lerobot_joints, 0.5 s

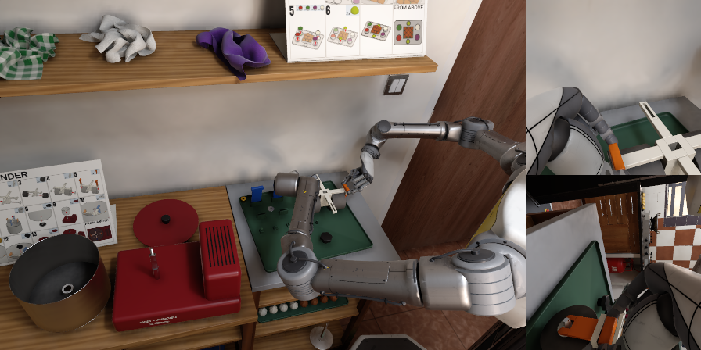R joints 41 60 -49 96 128 -64 -140, 574 -195 927, 39 63 -67, -83 56 4, 17, tips 15 27 134, 19 73 136, 7 47 72, -11 44 63. L joints 54 31 -60 87 70 -43 36, 674 -46 930, -30 -46 -84, -85 53 1, 18, tips 15 -26 134, 16 -73 135, 7 -49 68, -11 -46 60. Torso joints 808. Base. Camera 176 842 1915, 46 -58 -67, -74 -67 7
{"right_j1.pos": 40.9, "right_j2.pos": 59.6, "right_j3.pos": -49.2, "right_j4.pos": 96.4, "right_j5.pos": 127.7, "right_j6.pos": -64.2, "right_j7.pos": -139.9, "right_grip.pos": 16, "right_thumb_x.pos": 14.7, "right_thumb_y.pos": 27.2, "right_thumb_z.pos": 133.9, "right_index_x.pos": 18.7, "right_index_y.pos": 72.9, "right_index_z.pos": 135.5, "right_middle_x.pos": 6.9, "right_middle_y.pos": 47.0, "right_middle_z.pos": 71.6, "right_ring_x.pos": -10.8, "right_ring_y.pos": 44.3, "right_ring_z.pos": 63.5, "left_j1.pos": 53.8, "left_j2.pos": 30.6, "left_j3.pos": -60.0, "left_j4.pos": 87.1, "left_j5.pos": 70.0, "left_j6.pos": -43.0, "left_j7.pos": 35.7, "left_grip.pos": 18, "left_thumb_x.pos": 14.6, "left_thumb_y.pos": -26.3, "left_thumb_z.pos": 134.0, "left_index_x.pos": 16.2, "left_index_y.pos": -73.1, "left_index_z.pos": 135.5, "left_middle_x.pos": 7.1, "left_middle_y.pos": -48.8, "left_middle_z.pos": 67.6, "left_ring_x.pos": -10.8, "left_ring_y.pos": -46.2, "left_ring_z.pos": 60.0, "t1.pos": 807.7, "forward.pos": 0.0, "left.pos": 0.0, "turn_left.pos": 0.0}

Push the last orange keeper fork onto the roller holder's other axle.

{"right_j1.pos": 40.9, "right_j2.pos": 59.6, "right_j3.pos": -49.2, "right_j4.pos": 96.4, "right_j5.pos": 127.6, "right_j6.pos": -64.2, "right_j7.pos": -140.0, "right_grip.pos": 2, "right_thumb_x.pos": 17.5, "right_thumb_y.pos": 54.9, "right_thumb_z.pos": 124.3, "right_index_x.pos": 20.8, "right_index_y.pos": 45.4, "right_index_z.pos": 125.3, "right_middle_x.pos": 6.9, "right_middle_y.pos": 48.1, "right_middle_z.pos": 68.1, "right_ring_x.pos": -10.8, "right_ring_y.pos": 47.1, "right_ring_z.pos": 60.3, "left_j1.pos": 53.8, "left_j2.pos": 30.6, "left_j3.pos": -60.0, "left_j4.pos": 87.1, "left_j5.pos": 70.0, "left_j6.pos": -43.1, "left_j7.pos": 35.7, "left_grip.pos": 25, "left_thumb_x.pos": 13.3, "left_thumb_y.pos": -19.6, "left_thumb_z.pos": 134.1, "left_index_x.pos": 16.1, "left_index_y.pos": -79.8, "left_index_z.pos": 135.7, "left_middle_x.pos": 7.1, "left_middle_y.pos": -48.3, "left_middle_z.pos": 69.6, "left_ring_x.pos": -10.8, "left_ring_y.pos": -45.4, "left_ring_z.pos": 60.7, "t1.pos": 807.7, "forward.pos": 0.0, "left.pos": 0.0, "turn_left.pos": 0.0}
